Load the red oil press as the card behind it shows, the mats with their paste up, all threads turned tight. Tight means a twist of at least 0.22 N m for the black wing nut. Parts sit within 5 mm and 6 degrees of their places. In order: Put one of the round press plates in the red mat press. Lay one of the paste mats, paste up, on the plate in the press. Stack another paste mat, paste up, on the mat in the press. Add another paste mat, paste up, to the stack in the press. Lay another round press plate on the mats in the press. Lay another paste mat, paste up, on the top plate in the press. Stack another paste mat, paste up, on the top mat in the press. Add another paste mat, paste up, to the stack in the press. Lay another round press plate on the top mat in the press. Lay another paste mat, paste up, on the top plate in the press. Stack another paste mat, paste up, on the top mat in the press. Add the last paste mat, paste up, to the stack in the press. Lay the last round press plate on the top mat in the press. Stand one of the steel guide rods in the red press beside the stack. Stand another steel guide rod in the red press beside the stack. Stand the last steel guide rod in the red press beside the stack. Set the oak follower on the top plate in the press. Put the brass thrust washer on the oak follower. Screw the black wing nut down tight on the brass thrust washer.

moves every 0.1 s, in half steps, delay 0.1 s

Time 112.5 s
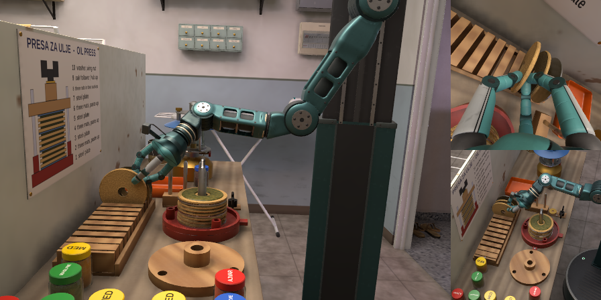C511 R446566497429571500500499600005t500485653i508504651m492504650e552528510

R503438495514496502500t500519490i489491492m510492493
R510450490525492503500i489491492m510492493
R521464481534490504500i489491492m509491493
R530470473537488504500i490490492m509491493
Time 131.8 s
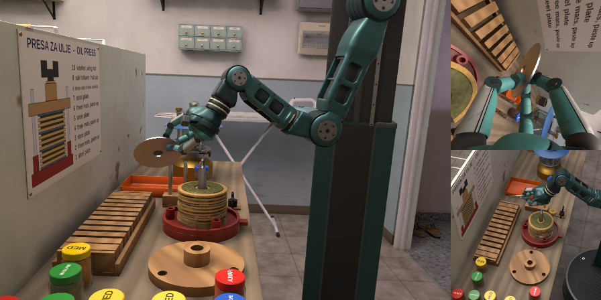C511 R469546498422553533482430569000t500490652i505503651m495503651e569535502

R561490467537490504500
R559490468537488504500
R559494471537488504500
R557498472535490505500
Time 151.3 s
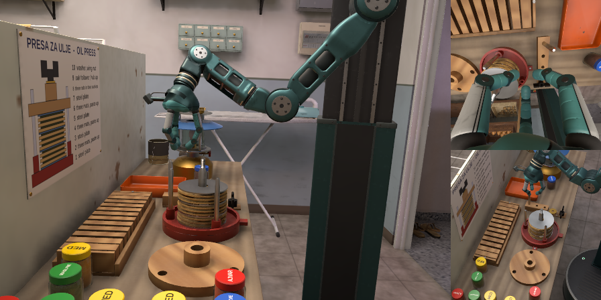C511 R468552519499600501559500581028t500478653i519511652m481511652e539518519

R464542564500508500500
R478542540500506500500
R491532515500504500500
R498516504
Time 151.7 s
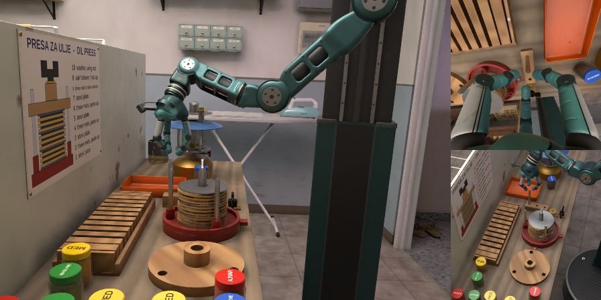C511 R462559528500600500562500578028t500478653i519511652m481511652e536514524

hold
hold
R500502500
R500518500
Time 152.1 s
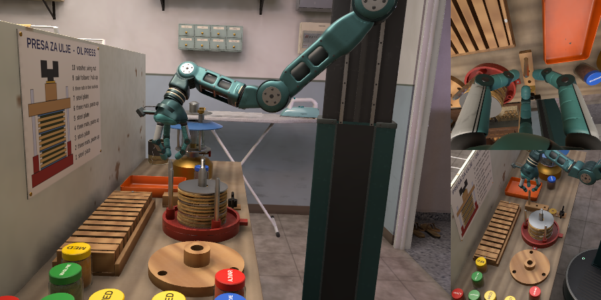C511 R462561529500600500562500578028t500478653i519511652m481511652e536514524

R502536499t500503500i498499500m502499500
R502546499499500498500t500505500i496498500m504498500
R500544500t500505500
R500528500t500505500i496498500m504498500
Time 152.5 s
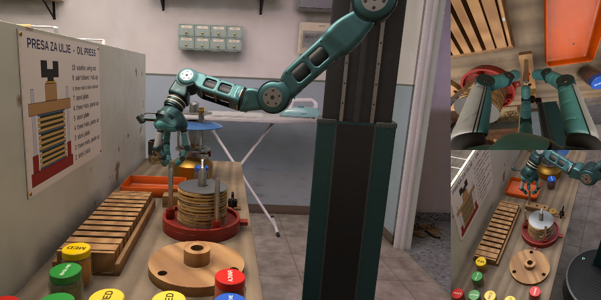C511 R462568528500600500563500578022t500481653i517510652m483510652e536515524

Rt500505500i496498500m504498500
Rt500505500i496498500m504498500
R500498500t500505500i496498500m504498500
Rt500505500i496497500m504498500
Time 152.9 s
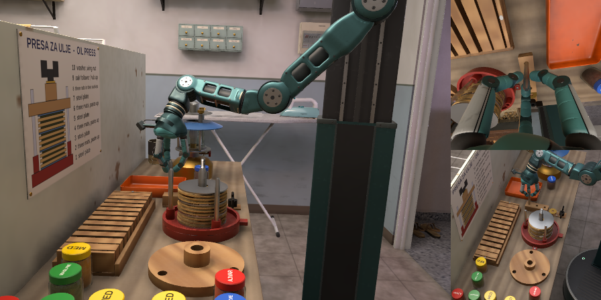C511 R462570528500600500563500578011t500488653i513507653m487507652e537515524

Rt500505500i495497500m504498500
Rt500506497i492495496m507496496
Rt500518489i477487484m523487484
R500498500t500528479i466480468m534480469
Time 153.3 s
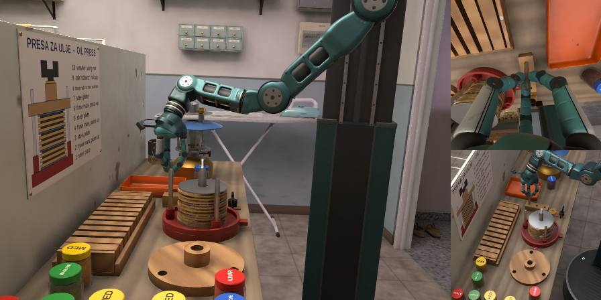C511 R462570529500600500563500578007t500490653i511507653m489507653e537515524

R500486500t500530477i463479464m537479465
R500472500
R500460500t500528479
R504452499
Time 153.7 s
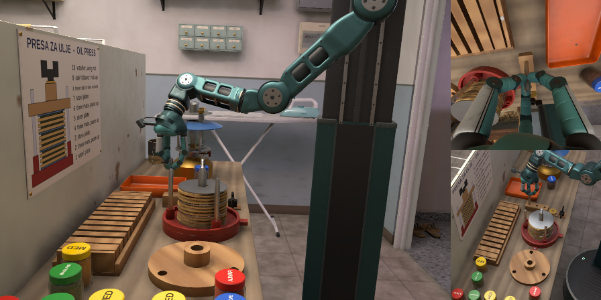C511 R462567529500600500563500578004t500492651i510506652m490506652e536515524

R520452489501500502500
R542458476
R567470462501502502500
R584478451
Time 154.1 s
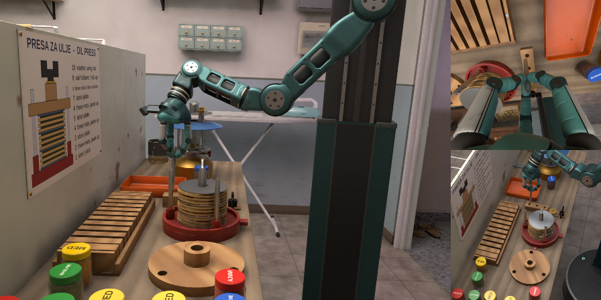C511 R468557526499600500563500578004t500492651i510506652m490506652e542520521

R593488446
R593492446
R587500446499498498500
R580504446497498497500
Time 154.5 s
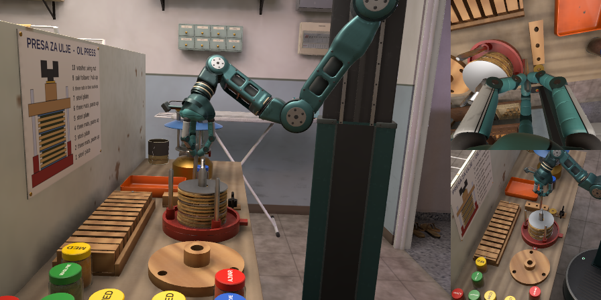C511 R487555515498600501563501577004t500492651i510506652m490506652e557530515

R563508454
R545508467
R523506481499500498500
hold
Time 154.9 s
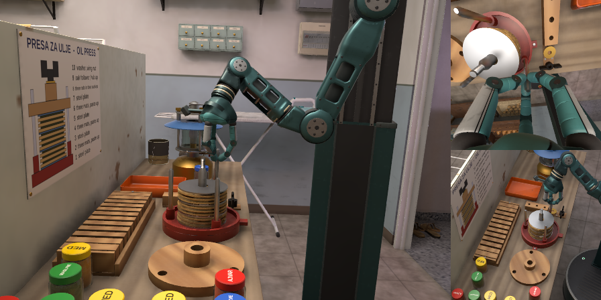C511 R499557506499600500563501578004t500492651i510506652m490506652e566534511

R500500500499500498500
hold
R500500500t500527480i463480465m536480466
R503510500i463480465m537480466
